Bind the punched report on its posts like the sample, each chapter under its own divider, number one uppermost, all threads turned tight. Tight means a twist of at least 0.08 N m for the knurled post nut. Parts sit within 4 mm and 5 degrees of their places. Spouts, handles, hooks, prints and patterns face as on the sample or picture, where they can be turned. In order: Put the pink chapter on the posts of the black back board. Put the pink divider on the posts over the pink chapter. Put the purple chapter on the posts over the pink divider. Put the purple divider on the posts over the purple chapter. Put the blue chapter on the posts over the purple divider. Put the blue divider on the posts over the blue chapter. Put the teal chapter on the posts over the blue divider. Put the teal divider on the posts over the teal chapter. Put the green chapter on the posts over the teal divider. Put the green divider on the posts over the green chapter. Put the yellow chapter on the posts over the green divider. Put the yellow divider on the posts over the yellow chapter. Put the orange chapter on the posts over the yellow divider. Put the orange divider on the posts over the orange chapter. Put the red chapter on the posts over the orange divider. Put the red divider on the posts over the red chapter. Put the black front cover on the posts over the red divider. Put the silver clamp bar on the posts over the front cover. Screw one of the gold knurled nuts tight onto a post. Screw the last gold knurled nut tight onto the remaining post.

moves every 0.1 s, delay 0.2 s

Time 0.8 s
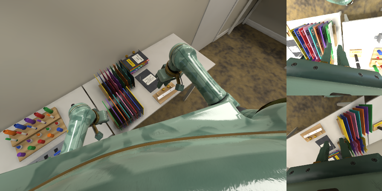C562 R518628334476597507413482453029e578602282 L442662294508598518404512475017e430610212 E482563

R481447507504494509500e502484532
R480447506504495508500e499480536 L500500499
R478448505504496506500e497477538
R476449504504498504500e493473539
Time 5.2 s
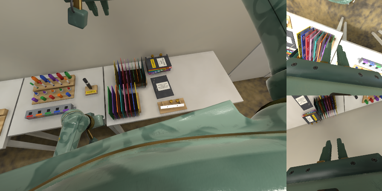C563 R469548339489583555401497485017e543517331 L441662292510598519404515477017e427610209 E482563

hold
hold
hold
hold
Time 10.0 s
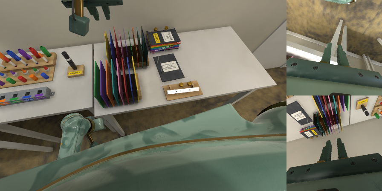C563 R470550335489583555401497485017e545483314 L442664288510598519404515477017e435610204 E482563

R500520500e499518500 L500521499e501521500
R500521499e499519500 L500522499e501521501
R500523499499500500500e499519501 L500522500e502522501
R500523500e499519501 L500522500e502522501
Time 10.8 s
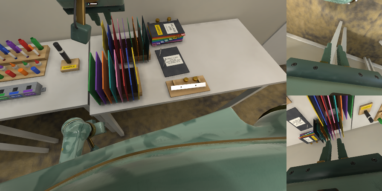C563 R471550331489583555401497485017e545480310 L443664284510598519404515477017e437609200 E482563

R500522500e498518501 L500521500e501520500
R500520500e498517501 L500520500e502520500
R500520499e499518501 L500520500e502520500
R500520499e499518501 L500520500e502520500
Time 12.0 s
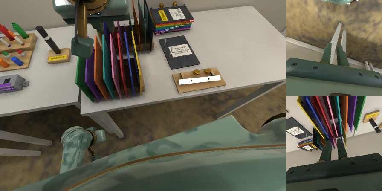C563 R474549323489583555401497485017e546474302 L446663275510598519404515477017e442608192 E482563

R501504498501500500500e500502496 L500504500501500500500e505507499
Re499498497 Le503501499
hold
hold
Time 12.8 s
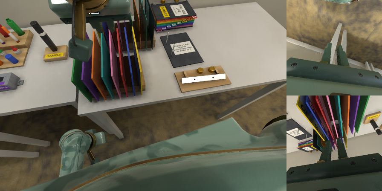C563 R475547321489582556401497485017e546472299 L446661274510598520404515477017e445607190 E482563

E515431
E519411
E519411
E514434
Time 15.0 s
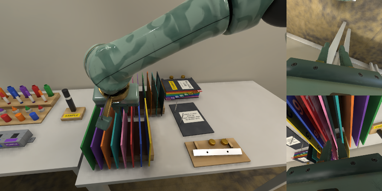C537 R479573327497591542400499494017e547495301 L450670272519595523403522488029e436615186 E488537

hold
hold
hold
R501505502
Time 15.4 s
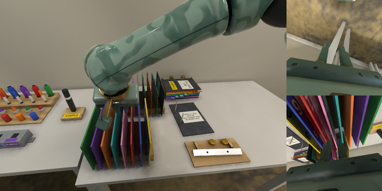C537 R479573327497591542400499494017e548495301 L450670272518595523403521488029e436615186 E488537

R502512504
R502518507500500499500
R501520509
R500518509
R500516507
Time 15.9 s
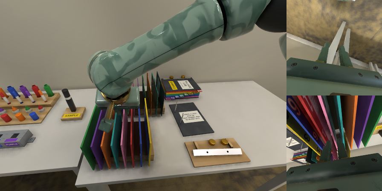C537 R480579329498591542400500494017e546499303 L450670272518595523403521488029e436615186 E488537

R500512505
R499509503
R499504502
hold
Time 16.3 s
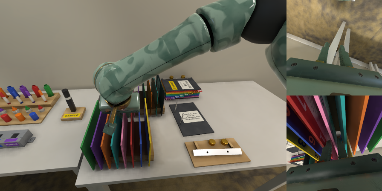C537 R480585332498591542400500494017e545502306 L450670272518595523403521488029e436615186 E488537

hold
R501500499500500500483
hold
hold
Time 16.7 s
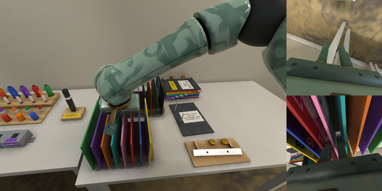C537 R479586332497591542400500494015e545503306 L450670272518595523403521488029e436615187 E488537

hold
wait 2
R500496499
R500491499
R500481500
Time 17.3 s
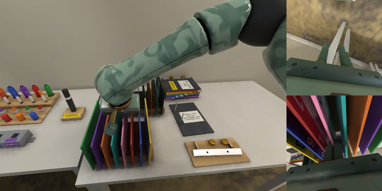C537 R479586332497591542400500494005e546503306 L450671272518595523403521488029e436615186 E488537

R500471500
R500459500
R500452499
R500447499
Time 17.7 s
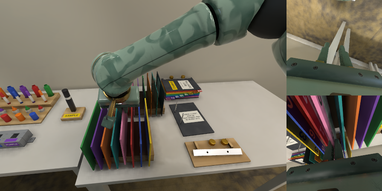C537 R480575332498591542400500494005e548497303 L450670272518595523403521488029e436615186 E488537

R500446499500500501500
R499452501499501505500
R498460502498502509500
R498472504497503513500
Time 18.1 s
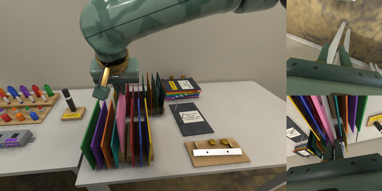C537 R479553332495591541400497494005e552489297 L450671272518595523403521488029e436615187 E488537

R498480506496504516500
R498486508495504518500
R498487510495505518500
R498488512495505519500
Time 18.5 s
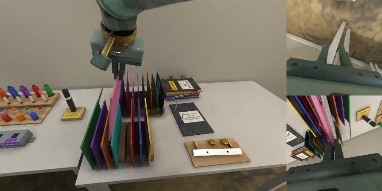C537 R478544334478590537403476500005e561491298 L450670272518595523403521488029e436615187 E488537

R498488512495505519500
R499488513496504519500
R499488514496505519500
R499488515495505519500
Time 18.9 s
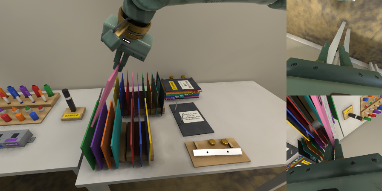C537 R478539340456584533413451509005e571496301 L450670272518595523403521488029e436615186 E488537

R500489516495505518500
R501489517496505518500
R502489517496505519500
R502489518496505519500
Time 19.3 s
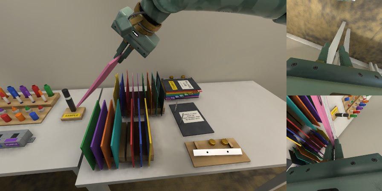C537 R477535346438572532430431519005e579503303 L450670272518595523403521488029e436615186 E488537

R503490519496505519500
R504490520496505519500
R505490520496506519500
R506490521496506519500
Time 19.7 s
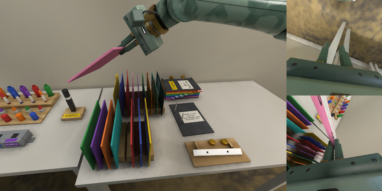C537 R479531354423554533453416527005e586512305 L450670272518595523403521488029e436615186 E488537

R507492522497506519500
R509493523497506519500e511518501
R510494524496506519500
R512495524496506518500
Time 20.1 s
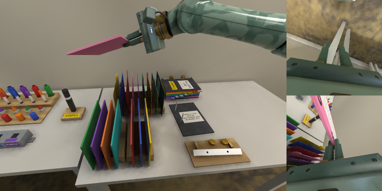C537 R481527364414534538479409535005e590520305 L450671272518595523403521488029e436615186 E488537

R513497524497506518500
R516498525497506519500
R519501526497506519500
R522504525497507519500
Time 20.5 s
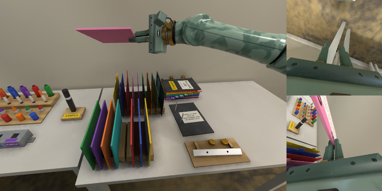C537 R487526374411513544507409540005e593530306 L450671272518595523403521488029e436615187 E488537

R525507525497507519500
R529512523498507519500
R533517522498507518500
R537522519499508517500
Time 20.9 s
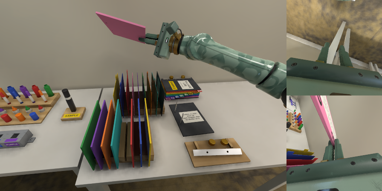C537 R497529385416491553535416542005e595549306 L450671272518595523403521488029e436615187 E488537

R541526516500508516500
R544531511501507514500
R545534506502506511500
R544536501503504507500
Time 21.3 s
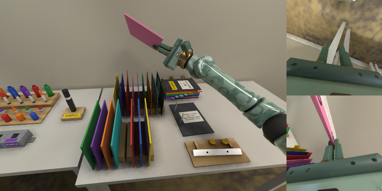C537 R514540391425474561557427538005e592576299 L450671272518595523403521488029e436615187 E488537

R543536497504503504500
R541536493506502501500
R540536490507500497500e493526479
R539536487509498493500e493519483
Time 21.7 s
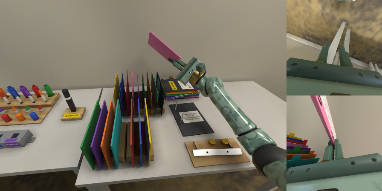C537 R533556391430466563563428531005e588593288 L450671272518595523403521488029e436615187 E488537

R537536485509497490500e495513488
R535534484510496487500e499506493
R532532484510494486500e502500499
R530528484510493485500e507494503
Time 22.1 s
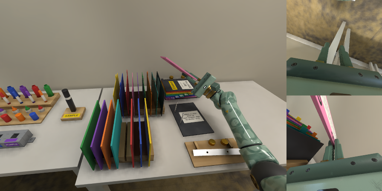C537 R549571385424469557551417523005e587599282 L450671272518595523403521488029e436615187 E488537

R527525485510493484500e509490506
R525522485510493483500e510487508
R523520486509492483500e511485509
R522518487509492483500e509484511
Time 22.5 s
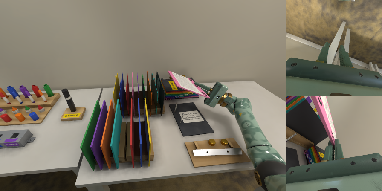C537 R562583378414479546530406514005e590596283 L450671272518595523403521488029e436615186 E488537

R521517488508492483500e509483512
R519514490507493484500e510481511
R518511491507493485500
R514507493505495488500
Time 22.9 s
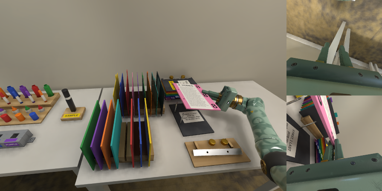C537 R571591373406496535506400505005e595589287 L450670272518595523403521488029e436615186 E488537

R509504495503497492500
R504502497
hold
hold
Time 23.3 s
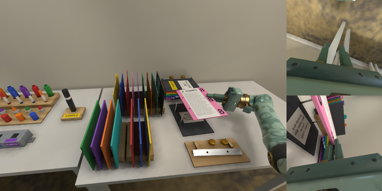C537 R575594371405506530493400499005e597584289 L450671272518595523403521488029e436615187 E488537

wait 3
R499498500
hold
R499498500500499500500
hold
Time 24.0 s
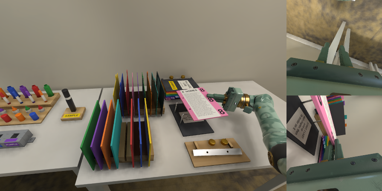C537 R575593371405506530493400499005e597584289 L450671272518595523403521488029e436615186 E488537

hold
R495501498
R490502498500500501500
R486504498
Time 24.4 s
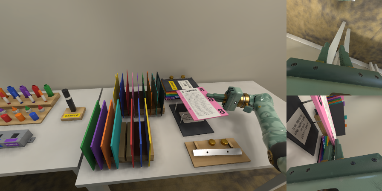C537 R574593371405507529493400499005e597584289 L450671272518596523403521488029e436615186 E488537

R486506498
R490507498
R493507498
hold
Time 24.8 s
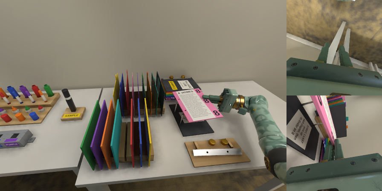C537 R569596370405506529494400499005e595588287 L450671272518596523403521488029e436615186 E488537

hold
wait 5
R501500499
R500501499
R500502500
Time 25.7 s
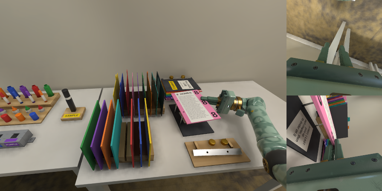C537 R568597370405506529494400499005e595589287 L450671272518595523403521488029e436615186 E488537

R500503500
R500504500
R500505499
R500506499
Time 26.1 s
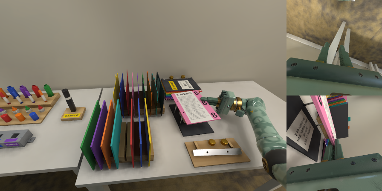C537 R569598370405506529494400499005e594589287 L450671272518595523403521488029e436615186 E488537

R500506500
R499504500
hold
hold
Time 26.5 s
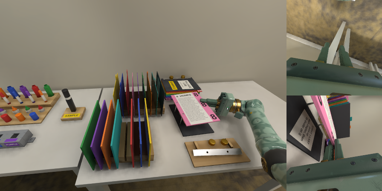C537 R569601370405505529494400499005e594589288 L450671272518595523403521488029e436615187 E488537

hold
R500502500500500499500
R500506500500500498500
R500510500500500497500
